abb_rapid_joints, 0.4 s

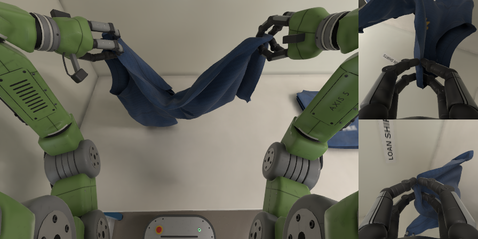R joints 22 2 79 89 153 154 -73, 530 -227 492, 79 28 -55, -52 -18 -84, 0, tips 19 -9 146, 18 6 144, -18 10 146, -18 -10 146. L joints 18 4 77 88 153 165 44, 513 167 483, 67 -47 -58, 15 84 -51, 0, tips 18 10 144, 18 -4 143, -18 -8 143, -18 9 144. Torso joints 710. Base. Head 0 56. Camera 105 0 745, 56 0 -83, 0 -100 0
T_ROB_R: MoveAbsJ [21.9,2.3,78.7,88.6,152.9,153.9,-72.7], vmax, fine, tool0;
T_ROB_R: g_MoveTo 0.0;
T_ROB_R: Set_thumb [18.6,-9.4,145.7];
T_ROB_R: Set_index [18.4,6.3,144.2];
T_ROB_R: Set_middle [-18.4,9.5,145.6];
T_ROB_R: Set_ring [-18.4,-10.2,145.9];
T_ROB_L: MoveAbsJ [18.4,3.8,76.9,88.2,152.8,165.2,43.6], vmax, fine, tool0;
T_ROB_L: g_MoveTo 0.0;
T_ROB_L: Set_thumb [18.4,9.8,144.3];
T_ROB_L: Set_index [18.4,-4.5,142.5];
T_ROB_L: Set_middle [-18.4,-7.6,143.3];
T_ROB_L: Set_ring [-18.4,8.7,144.2];
Set_torso [710.1];
Set_base [0.0,0.0,0.0];
Set_head [0.1,55.6];

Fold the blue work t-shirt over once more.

T_ROB_R: MoveAbsJ [21.2,0.4,79.5,91.7,148.7,152.9,-69.5], vmax, fine, tool0;
T_ROB_R: Set_thumb [18.7,14.1,131.9];
T_ROB_R: Set_index [18.4,-23.1,124.5];
T_ROB_R: Set_middle [-18.4,-24.5,124.5];
T_ROB_R: Set_ring [-18.4,24.2,124.2];
T_ROB_L: MoveAbsJ [23.0,7.8,70.2,95.0,154.8,165.0,57.0], vmax, fine, tool0;
T_ROB_L: Set_thumb [18.3,-10.4,133.1];
T_ROB_L: Set_index [18.4,20.9,127.3];
T_ROB_L: Set_middle [-18.4,20.6,126.3];
T_ROB_L: Set_ring [-18.4,-20.7,126.4];
Set_base [-0.1,-0.2,0.0];
Set_head [-0.1,55.6];
